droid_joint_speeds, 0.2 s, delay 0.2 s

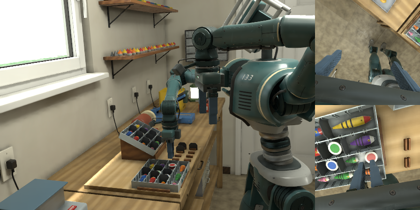R joints 92 44 -111 119 -99 72 -83, 374 -160 90, 0 1 -100, -36 -93 -1, 12. L joints -6 127 31 122 -47 87 -136, 314 274 375, 0 0 -100, 0 -100 0, 110. Torso joints 497. Base. Camera 517 1134 603, -7 -97 -22, -100 8 -5

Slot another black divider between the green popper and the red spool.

[0.05, 0.98, -0.12, 0.28, -0.14, 0.03, -0.68, 0.89, 0.00, 0.00, 0.00, 0.00, 0.00, 0.00, 0.00, 0.00, 0.000, 0.000, 0.000, 0.00]
